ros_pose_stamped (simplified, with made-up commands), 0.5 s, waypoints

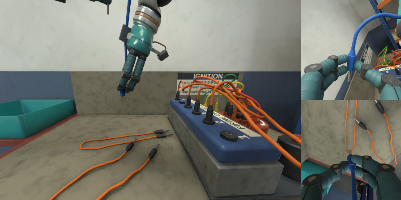R 489 46 1044, 15 40 -90, -93 -26 -27, 4, tips 0 -12 144, 12 8 146, -12 10 146. L 575 102 1302, 41 -91 -2, -72 -31 -63, 10, tips 0 14 145, 12 -12 147, -12 -13 147. Base. Head -4 13. Camera 201 -7 1070, 97 -7 -23, -7 -100 0
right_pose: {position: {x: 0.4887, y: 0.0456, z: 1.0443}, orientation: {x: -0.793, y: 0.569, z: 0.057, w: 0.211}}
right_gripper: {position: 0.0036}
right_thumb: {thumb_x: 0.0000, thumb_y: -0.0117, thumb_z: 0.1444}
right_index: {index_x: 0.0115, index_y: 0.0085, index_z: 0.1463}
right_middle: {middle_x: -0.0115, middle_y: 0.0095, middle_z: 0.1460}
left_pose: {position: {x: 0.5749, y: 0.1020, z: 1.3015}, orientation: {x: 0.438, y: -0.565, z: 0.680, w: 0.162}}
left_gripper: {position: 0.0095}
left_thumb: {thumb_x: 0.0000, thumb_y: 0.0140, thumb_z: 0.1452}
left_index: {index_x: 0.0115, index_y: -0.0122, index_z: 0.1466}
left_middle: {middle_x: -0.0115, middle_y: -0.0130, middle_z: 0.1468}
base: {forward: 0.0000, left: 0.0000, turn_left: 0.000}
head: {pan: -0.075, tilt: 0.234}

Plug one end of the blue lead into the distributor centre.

right_pose: {position: {x: 0.4894, y: 0.0400, z: 1.0558}, orientation: {x: -0.793, y: 0.569, z: 0.057, w: 0.211}}
right_gripper: {position: 0.0000}
right_thumb: {thumb_x: 0.0000, thumb_y: 0.0037, thumb_z: 0.1373}
right_index: {index_x: 0.0115, index_y: -0.0045, index_z: 0.1403}
right_middle: {middle_x: -0.0115, middle_y: -0.0028, middle_z: 0.1406}
left_pose: {position: {x: 0.5746, y: 0.1021, z: 1.3018}, orientation: {x: 0.439, y: -0.565, z: 0.680, w: 0.163}}
left_gripper: {position: 0.0000}
left_thumb: {thumb_x: 0.0000, thumb_y: 0.0009, thumb_z: 0.1393}
left_index: {index_x: 0.0115, index_y: -0.0016, index_z: 0.1425}
left_middle: {middle_x: -0.0115, middle_y: -0.0007, middle_z: 0.1422}
